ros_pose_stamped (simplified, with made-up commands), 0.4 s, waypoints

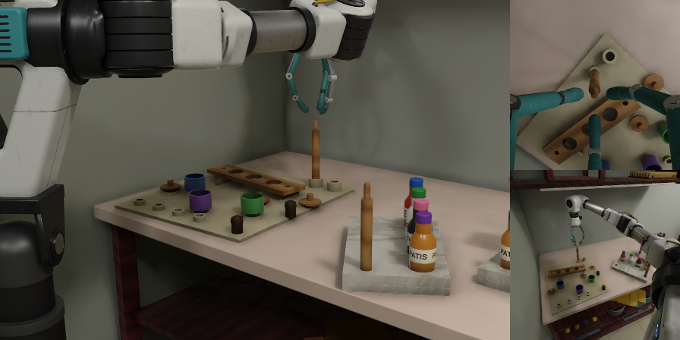R 644 -430 196, 0 0 -100, -93 37 0, 31, tips 0 -22 199, 19 11 200, -19 11 200. Base. Camera -902 -482 467, 96 12 -26, 12 -99 -3
pose: {position: {x: 0.6443, y: -0.4304, z: 0.1956}, orientation: {x: -0.560, y: 0.829, z: 0.001, w: 0.001}}
gripper: {position: 0.0313}
thumb: {thumb_x: 0.0000, thumb_y: -0.0220, thumb_z: 0.1993}
index: {index_x: 0.0194, index_y: 0.0110, index_z: 0.1997}
middle: {middle_x: -0.0191, middle_y: 0.0107, middle_z: 0.1997}
base: {forward: 0.0000, left: 0.0000, turn_left: 0.000}

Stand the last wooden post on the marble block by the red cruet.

pose: {position: {x: 0.6439, y: -0.4292, z: 0.0716}, orientation: {x: -0.560, y: 0.828, z: -0.003, w: 0.002}}
gripper: {position: 0.0311}
index: {index_x: 0.0195, index_y: 0.0110, index_z: 0.1997}
middle: {middle_x: -0.0186, middle_y: 0.0111, middle_z: 0.1996}
